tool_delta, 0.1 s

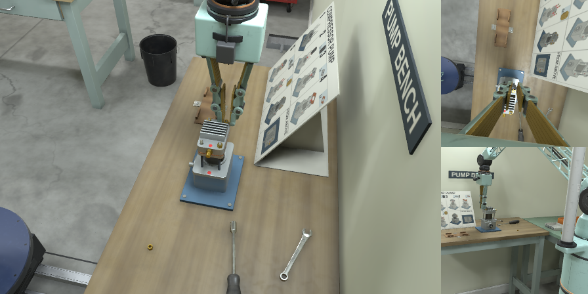R 27 537 597, 0 100 0, 98 0 -20, 15. Base. Camera 725, 2 74 68, 100 -2 0

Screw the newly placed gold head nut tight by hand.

R499497500500500461500
